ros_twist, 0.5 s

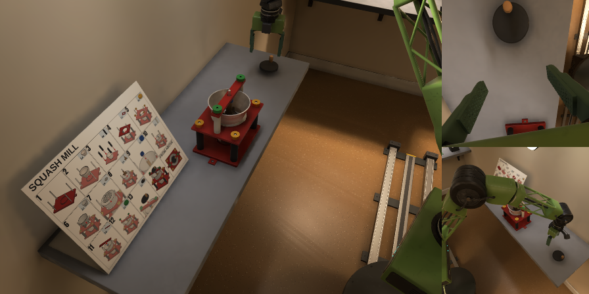R 904 -189 138, -1 1 -100, -90 -43 0, 96. Base. Camera 247 839 855, 45 -53 -72, -76 -66 1

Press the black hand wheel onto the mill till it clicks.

twist: {linear: {x: 0.044, y: -0.140, z: -0.067}, angular: {x: 0.00, y: 0.00, z: 0.05}}
gripper: {position: 0.096}
cmd_vel: {linear: {x: 0.000, y: 0.000}, angular: {z: 0.000}}
